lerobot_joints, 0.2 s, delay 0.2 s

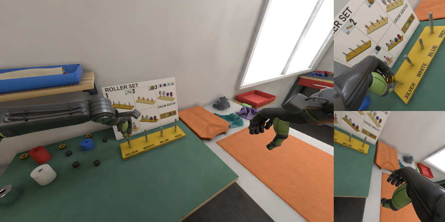R joints 89 76 -50 127 -93 96 -136, 379 -299 231, -1 0 -100, 100 9 -1, 49, tips 14 15 124, 21 79 125, 4 79 125, -13 80 122, -28 81 110. L joints 113 48 -110 110 69 -65 68, 523 187 114, 0 0 -100, -100 2 0, 20, tips 15 -28 124, 21 -61 125, 3 -63 126, -12 -57 122, -27 -58 109. Torso joints 351. Base. Head 0 32. Camera 111 0 494, 85 0 -52, 0 -100 0
{"right_j1.pos": 88.7, "right_j2.pos": 76.4, "right_j3.pos": -49.5, "right_j4.pos": 127.3, "right_j5.pos": -92.5, "right_j6.pos": 95.5, "right_j7.pos": -136.1, "right_grip.pos": 51, "right_thumb_x.pos": 14.5, "right_thumb_y.pos": 14.7, "right_thumb_z.pos": 124.2, "right_index_x.pos": 21.4, "right_index_y.pos": 79.1, "right_index_z.pos": 125.3, "right_middle_x.pos": 3.6, "right_middle_y.pos": 79.0, "right_middle_z.pos": 125.2, "right_ring_x.pos": -12.8, "right_ring_y.pos": 79.7, "right_ring_z.pos": 121.7, "right_little_x.pos": -27.8, "right_little_y.pos": 81.3, "right_little_z.pos": 109.7, "left_j1.pos": 113.2, "left_j2.pos": 48.2, "left_j3.pos": -110.2, "left_j4.pos": 110.5, "left_j5.pos": 69.2, "left_j6.pos": -64.6, "left_j7.pos": 67.8, "left_grip.pos": 20, "left_thumb_x.pos": 15.1, "left_thumb_y.pos": -27.5, "left_thumb_z.pos": 124.3, "left_index_x.pos": 21.1, "left_index_y.pos": -61.1, "left_index_z.pos": 125.2, "left_middle_x.pos": 3.2, "left_middle_y.pos": -63.2, "left_middle_z.pos": 125.7, "left_ring_x.pos": -12.0, "left_ring_y.pos": -57.0, "left_ring_z.pos": 122.0, "left_little_x.pos": -27.4, "left_little_y.pos": -58.5, "left_little_z.pos": 109.5, "t1.pos": 351.3, "forward.pos": 0.0, "left.pos": 0.0, "turn_left.pos": 0.0, "pan.pos": 0.1, "tilt.pos": 31.5}

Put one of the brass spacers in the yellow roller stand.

{"right_j1.pos": 88.7, "right_j2.pos": 76.4, "right_j3.pos": -49.6, "right_j4.pos": 127.3, "right_j5.pos": -92.5, "right_j6.pos": 95.6, "right_j7.pos": -136.1, "right_grip.pos": 52, "right_thumb_x.pos": 14.5, "right_thumb_y.pos": 14.5, "right_thumb_z.pos": 124.3, "right_index_x.pos": 21.3, "right_index_y.pos": 78.9, "right_index_z.pos": 125.3, "right_middle_x.pos": 3.6, "right_middle_y.pos": 78.6, "right_middle_z.pos": 125.2, "right_ring_x.pos": -12.7, "right_ring_y.pos": 79.5, "right_ring_z.pos": 121.8, "right_little_x.pos": -27.7, "right_little_y.pos": 81.1, "right_little_z.pos": 109.7, "left_j1.pos": 112.6, "left_j2.pos": 48.4, "left_j3.pos": -110.4, "left_j4.pos": 110.1, "left_j5.pos": 68.8, "left_j6.pos": -64.1, "left_j7.pos": 67.5, "left_grip.pos": 5, "left_thumb_x.pos": 16.2, "left_thumb_y.pos": -41.2, "left_thumb_z.pos": 120.8, "left_index_x.pos": 20.5, "left_index_y.pos": -53.8, "left_index_z.pos": 123.0, "left_middle_x.pos": 3.8, "left_middle_y.pos": -56.6, "left_middle_z.pos": 123.4, "left_ring_x.pos": -12.0, "left_ring_y.pos": -57.0, "left_ring_z.pos": 122.0, "left_little_x.pos": -27.3, "left_little_y.pos": -58.4, "left_little_z.pos": 109.5, "t1.pos": 351.3, "forward.pos": -0.1, "left.pos": 0.2, "turn_left.pos": 0.0, "pan.pos": 0.3, "tilt.pos": 31.6}
